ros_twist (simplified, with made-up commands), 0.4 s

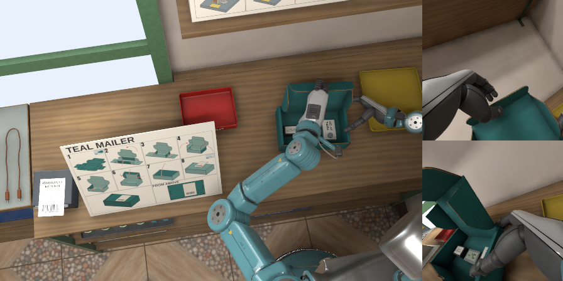R 599 -96 858, -12 94 -32, 98 6 -20, 93, tips 19 -8 124, 21 99 126, 4 100 125. L 611 5 1037, 55 -45 -71, -74 13 -66, 24, tips 15 -28 124, 21 -67 125, 4 -67 125. Base. Camera 160 400 2196, 30 -5 -95, -17 -99 0

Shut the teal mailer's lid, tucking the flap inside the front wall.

right_twist: {linear: {x: 0.001, y: 0.000, z: 0.000}, angular: {x: 0.00, y: 0.01, z: -0.01}}
right_gripper: {position: 0.093}
right_thumb: {thumb_x: 0.000, thumb_y: 0.000, thumb_z: 0.000}
right_index: {index_x: 0.000, index_y: 0.000, index_z: 0.000}
right_middle: {middle_x: 0.000, middle_y: 0.002, middle_z: 0.000}
left_twist: {linear: {x: 0.004, y: -0.133, z: 0.062}, angular: {x: 0.76, y: 0.26, z: -0.11}}
left_gripper: {position: 0.036}
left_thumb: {thumb_x: 0.000, thumb_y: 0.012, thumb_z: 0.001}
left_index: {index_x: 0.000, index_y: -0.010, index_z: -0.001}
left_middle: {middle_x: 0.000, middle_y: -0.006, middle_z: 0.000}
cmd_vel: {linear: {x: 0.000, y: 0.000}, angular: {z: 0.000}}
